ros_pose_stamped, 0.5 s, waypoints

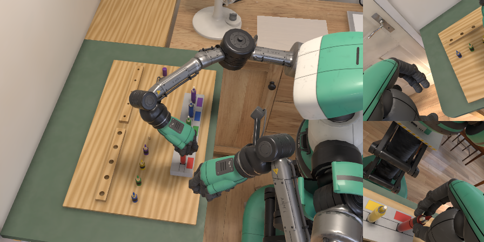R 485 49 117, 0 1 -100, -99 17 0, 9, tips 15 35 124, 24 59 126, 7 59 125, -10 40 63, -21 39 58. L 381 250 279, 0 -1 -100, -99 -15 1, 42, tips 15 -18 124, 23 -75 125, 6 -75 125, -10 -40 66, -21 -39 59. Base. Camera 387 698 1121, 9 -59 -80, -99 -15 0
right_pose: {position: {x: 0.4853, y: 0.0486, z: 0.1173}, orientation: {x: -0.645, y: 0.764, z: 0.006, w: 0.004}}
right_gripper: {position: 0.0086}
right_thumb: {thumb_x: 0.0153, thumb_y: 0.0352, thumb_z: 0.1241}
right_index: {index_x: 0.0236, index_y: 0.0588, index_z: 0.1255}
right_middle: {middle_x: 0.0066, middle_y: 0.0588, middle_z: 0.1255}
right_ring: {ring_x: -0.0096, ring_y: 0.0399, ring_z: 0.0635}
right_little: {little_x: -0.0213, little_y: 0.0393, little_z: 0.0575}
left_pose: {position: {x: 0.3808, y: 0.2496, z: 0.2792}, orientation: {x: 0.757, y: -0.653, z: 0.002, w: 0.006}}
left_gripper: {position: 0.0418}
left_thumb: {thumb_x: 0.0151, thumb_y: -0.0181, thumb_z: 0.1243}
left_index: {index_x: 0.0234, index_y: -0.0748, index_z: 0.1255}
left_middle: {middle_x: 0.0063, middle_y: -0.0750, middle_z: 0.1252}
left_ring: {ring_x: -0.0103, ring_y: -0.0402, ring_z: 0.0663}
left_little: {little_x: -0.0213, little_y: -0.0395, little_z: 0.0591}
base: {forward: 0.0000, left: 0.0000, turn_left: 0.000}

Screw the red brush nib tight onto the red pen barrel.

right_pose: {position: {x: 0.4856, y: 0.0472, z: 0.1167}, orientation: {x: -0.193, y: 0.981, z: 0.004, w: 0.004}}
right_gripper: {position: 0.0000}
right_thumb: {thumb_x: 0.0163, thumb_y: 0.0452, thumb_z: 0.1211}
right_index: {index_x: 0.0226, index_y: 0.0528, index_z: 0.1235}
right_middle: {middle_x: 0.0056, middle_y: 0.0518, middle_z: 0.1225}
right_ring: {ring_x: -0.0096, ring_y: 0.0399, ring_z: 0.0581}
right_little: {little_x: -0.0208, little_y: 0.0399, little_z: 0.0534}
left_pose: {position: {x: 0.3807, y: 0.2485, z: 0.2795}, orientation: {x: 0.757, y: -0.653, z: 0.002, w: 0.005}}
left_thumb: {thumb_x: 0.0152, thumb_y: -0.0173, thumb_z: 0.1239}
left_index: {index_x: 0.0234, index_y: -0.0749, index_z: 0.1254}
left_middle: {middle_x: 0.0062, middle_y: -0.0750, middle_z: 0.1251}
left_ring: {ring_x: -0.0103, ring_y: -0.0403, ring_z: 0.0664}
left_little: {little_x: -0.0210, little_y: -0.0395, little_z: 0.0591}
base: {forward: 0.0000, left: -0.0001, turn_left: 0.000}
